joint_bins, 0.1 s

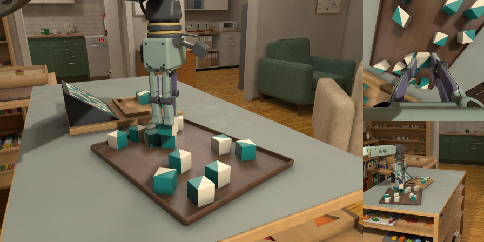R joints 62 110 -81 110 -68 91 98, 672 -22 100, 0 0 -100, -74 -67 0, 31. Torso joints 578. Base. Camera 472 -538 272, 38 86 -33, 91 -41 -2

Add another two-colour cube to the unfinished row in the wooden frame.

118 130 128 124 129 130 125 59 128 128 128 128
